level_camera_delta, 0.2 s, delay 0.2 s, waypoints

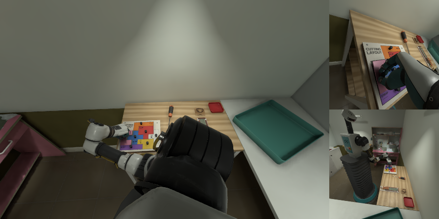R -257 703 420, 0 100 0, 64 0 77, 9, tips 15 34 124, 24 57 126, 6 59 125, -10 42 60, -21 40 55. Base. Head -68 47. Camera 749, 0 74 68, 100 0 0

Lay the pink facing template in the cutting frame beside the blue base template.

R502502501500501500491t500505499i500497499m500498499r500500499l500500499 B500500500 E505498
